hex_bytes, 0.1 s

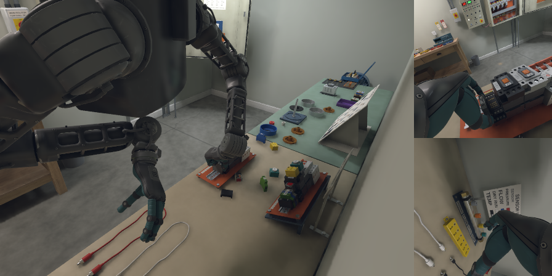R -163 473 392, -47 72 -51, 76 4 -64, 96, tips 15 -12 123, 21 106 124, 4 106 125, -13 107 122. L 60 639 828, 15 97 20, 79 0 -62, 29, tips 17 -16 124, 17 -76 125, 6 -44 63, -10 -44 56. Base. Camera 687, 1 51 86, 100 -2 0

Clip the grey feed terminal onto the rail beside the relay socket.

8008008008008008000008008008008008008008008008008008008007FB7FF816800800800DD7800800800800800800800800800800800800800800800
